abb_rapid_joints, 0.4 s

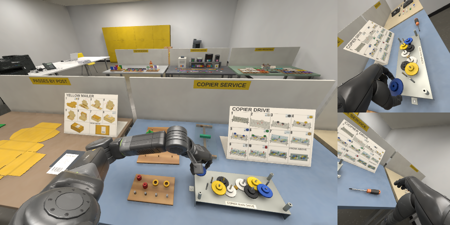R joints -31 63 45 131 57 -52 22, 405 -413 222, 42 2 -91, 91 4 42, 96, tips 15 -12 123, 21 106 124, 4 106 125, -13 107 122, -28 104 102. L joints 46 52 -47 129 51 -78 32, 407 157 127, -1 0 -100, -87 50 1, 28, tips 15 -17 124, 15 -75 125, 6 -45 63, -11 -43 56, -22 -42 51. Torso joints 295. Base. Head 38 30. Camera 81 55 608, 66 53 -52, 62 -79 -2
T_ROB_R: MoveAbsJ [-30.8,62.8,44.8,131.0,56.9,-52.2,22.1], vmax, fine, tool0;
T_ROB_R: g_MoveTo 96.0;
T_ROB_R: Set_thumb [15.0,-12.1,123.1];
T_ROB_R: Set_index [21.1,105.7,124.2];
T_ROB_R: Set_middle [4.0,106.3,125.3];
T_ROB_R: Set_ring [-12.5,106.7,121.6];
T_ROB_R: Set_little [-28.2,104.4,102.2];
T_ROB_L: MoveAbsJ [46.2,51.7,-46.8,128.9,51.4,-78.0,32.4], vmax, fine, tool0;
T_ROB_L: g_MoveTo 28.0;
T_ROB_L: Set_thumb [15.4,-17.1,124.2];
T_ROB_L: Set_index [15.1,-75.2,125.2];
T_ROB_L: Set_middle [6.4,-45.1,63.1];
T_ROB_L: Set_ring [-10.5,-43.2,55.6];
T_ROB_L: Set_little [-22.2,-42.1,50.9];
Set_torso [294.7];
Set_base [0.0,0.0,0.0];
Set_head [38.0,29.9];

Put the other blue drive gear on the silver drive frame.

T_ROB_R: Set_thumb [14.9,-12.0,123.1];
T_ROB_R: Set_ring [-12.6,106.7,121.6];
T_ROB_L: MoveAbsJ [51.8,40.5,-50.4,123.4,47.7,-83.9,34.7], vmax, fine, tool0;
T_ROB_L: g_MoveTo 12.8;
T_ROB_L: Set_thumb [16.9,-33.7,121.3];
T_ROB_L: Set_index [17.2,-59.3,122.2];
T_ROB_L: Set_middle [6.5,-44.3,62.9];
T_ROB_L: Set_ring [-10.8,-43.5,55.4];
T_ROB_L: Set_little [-21.6,-41.6,51.2];
